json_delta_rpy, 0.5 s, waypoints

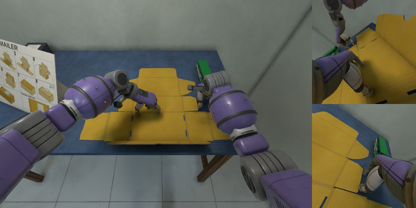R 587 -204 18, -13 2 -99, 98 -18 -13, 17, tips 12 25 124, 15 70 125, 7 43 74, -10 41 66. L 528 34 16, 0 0 -100, -11 99 0, 51, tips 16 -2 124, 15 -92 125, 6 -44 74, -10 -40 66. Base. Head 0 52. Camera 134 0 584, 62 0 -79, 0 -100 0

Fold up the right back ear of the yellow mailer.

{"right": {"position": {"x": 1.3, "y": 3.4, "z": 1.3}, "rotation": {"roll": 5.2, "pitch": 3.8, "yaw": 7.8}, "grip": 0.20, "thumb": {"thumb_x": 8.5, "thumb_y": -2.8, "thumb_z": 0.5}, "index": {"index_x": 0.0, "index_y": -0.1, "index_z": 0.0}, "middle": {"middle_x": 0.0, "middle_y": 0.1, "middle_z": -0.4}, "ring": {"ring_x": 0.0, "ring_y": 0.0, "ring_z": -0.7}}, "left": {"position": {"x": -1.5, "y": 1.5, "z": -11.9}, "rotation": {"roll": 0.1, "pitch": 0.1, "yaw": -0.3}, "grip": 0.38, "thumb": {"thumb_x": -4.0, "thumb_y": -8.9, "thumb_z": 0.0}, "index": {"index_x": 1.2, "index_y": 4.1, "index_z": 1.1}, "middle": {"middle_x": 0.0, "middle_y": 0.0, "middle_z": -0.8}, "ring": {"ring_x": 0.0, "ring_y": 0.6, "ring_z": 0.4}}}
